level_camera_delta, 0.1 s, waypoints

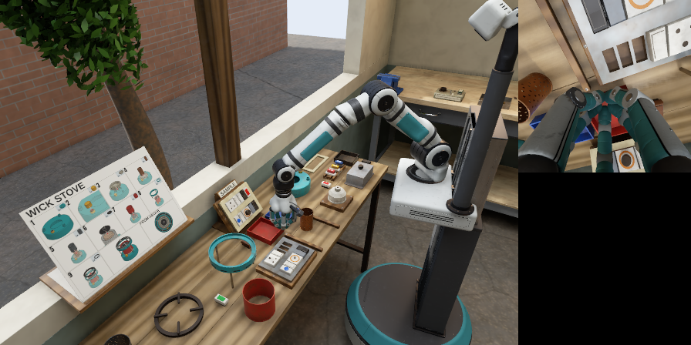R 45 956 1089, -2 100 -1, -95 -2 33, 8, tips 0 -12 147, 12 -4 147, 7 10 147, -7 10 147, -11 -4 147. Base. Camera 1056, -3 54 84, 100 5 0

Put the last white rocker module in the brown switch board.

R515500552501497497496t500502499i498501499m499499499r501499499l502501498 B500500500
